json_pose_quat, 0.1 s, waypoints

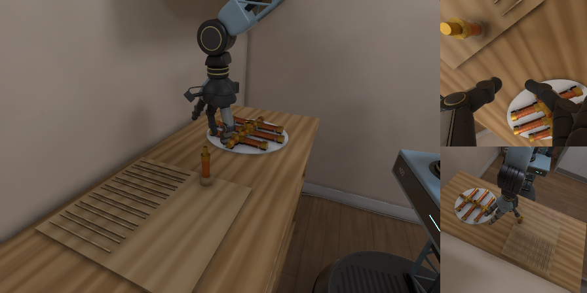R 697 -29 119, 0 -7 -100, 70 -71 4, 40, tips 0 -33 176, 30 125 157, 0 30 178, -30 125 157. Base. Camera 498 631 437, 25 -85 -47, -96 -29 1
{"arm": {"position": [0.697, -0.029, 0.119], "rotation": [0.030, 0.926, 0.377, -0.014], "gripper": 0.040, "thumb": [0.000, -0.033, 0.176], "index": [0.030, 0.125, 0.157], "middle": [0.000, 0.030, 0.178], "ring": [-0.030, 0.125, 0.157]}, "base": [0.000, 0.000, 0.000]}

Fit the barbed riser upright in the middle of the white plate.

{"arm": {"position": [0.699, -0.010, 0.128], "rotation": [0.029, 0.826, 0.563, -0.004], "gripper": 0.039, "index": [0.030, 0.124, 0.158], "ring": [-0.030, 0.127, 0.155]}, "base": [0.001, 0.000, 0.000]}
